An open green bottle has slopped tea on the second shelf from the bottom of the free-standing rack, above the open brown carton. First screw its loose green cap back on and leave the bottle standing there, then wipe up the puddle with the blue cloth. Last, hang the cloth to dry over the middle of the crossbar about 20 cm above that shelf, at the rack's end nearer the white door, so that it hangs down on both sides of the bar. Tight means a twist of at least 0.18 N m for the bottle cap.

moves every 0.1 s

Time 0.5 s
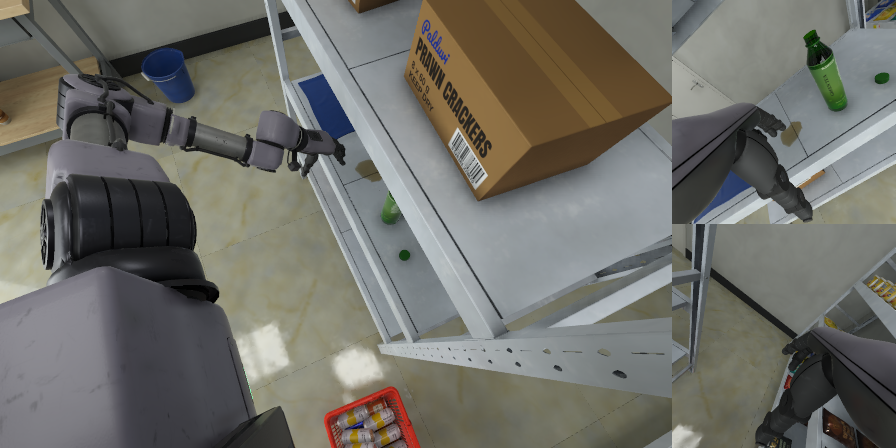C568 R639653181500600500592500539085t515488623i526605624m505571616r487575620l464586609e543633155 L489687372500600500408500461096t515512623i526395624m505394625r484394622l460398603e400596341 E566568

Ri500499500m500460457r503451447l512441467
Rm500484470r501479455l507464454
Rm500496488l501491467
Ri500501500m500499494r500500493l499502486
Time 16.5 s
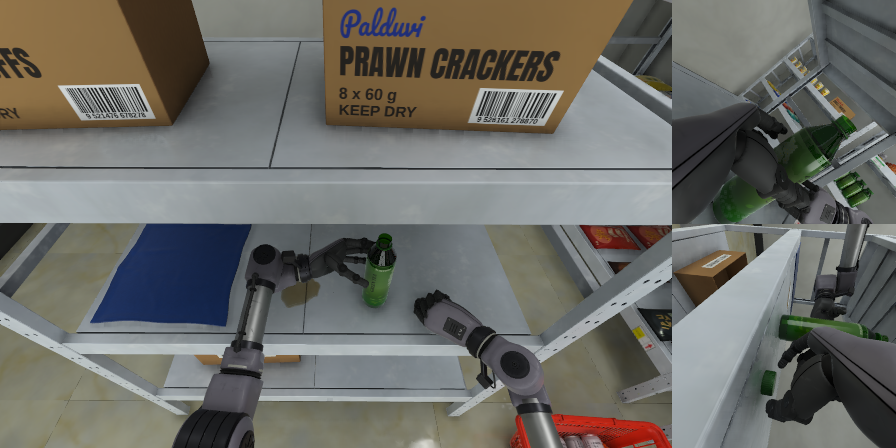C548 R557667337509550586403485518030t515515624i523577625m505544575r489540566l473537559e582651214 L519639345591500458458500409088t515503625i525401627m505399625r484400622l462406607e455631263 E500548

R501506503 L527500488t500492501i500502500m500502500
R500506501 L524500489t500502500i500496499m500501500
R500506500 L519500491t500502500i500495499m500499500
L510500495t500506499i500496498m500501500
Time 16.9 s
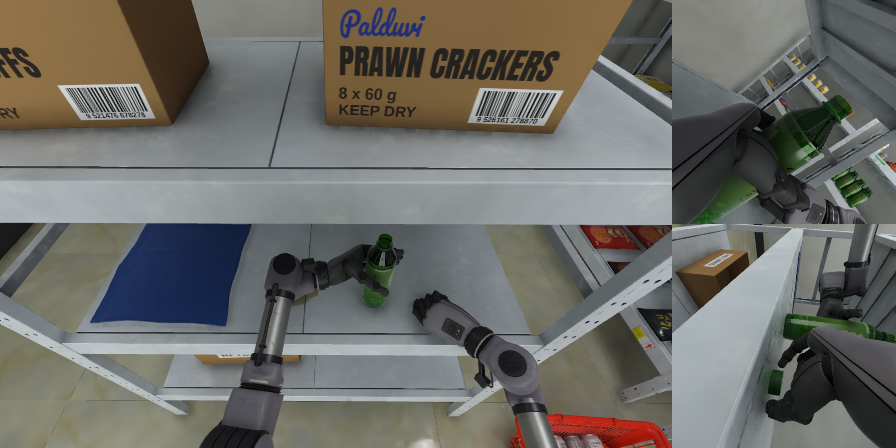C548 R557669337509550586403485519030t515515624i523578625m505544575r489540567l473538559e581652215 L528639340591500458458500409091t515505625i525400626m505398626r484400622l462405607e462633258 E500548

Lm500501500l499498499
Li500500499l499497499
hold
Rt500502500i500499500 Lt500499500i500501500m500501500r500502500l501502501
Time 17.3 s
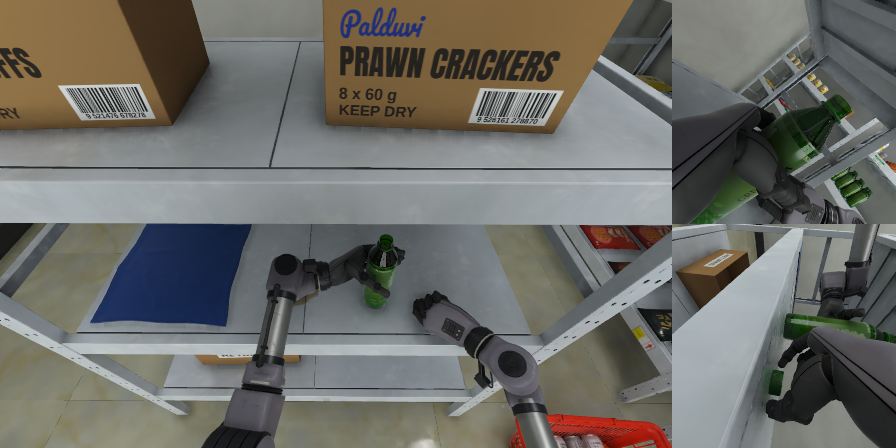C548 R557669337509550586403485519030t515515624i523578625m505544575r489540567l473538559e581652215 L528639340591500458458500409091t515506625i525401625m505400626r484400622l461403606e463633258 E500548

Rt500505500i500495500 Lt500496500i500505500m500504500r500505500l501503501
Rt500509500i499492500 Li499505500m500504500
Rt500510500i499490500 Lt500497500i500505500m500505500r500505500
Rt500504499i499496499m500500499r500500499 Lt500497500i500505500m500505500r500505500
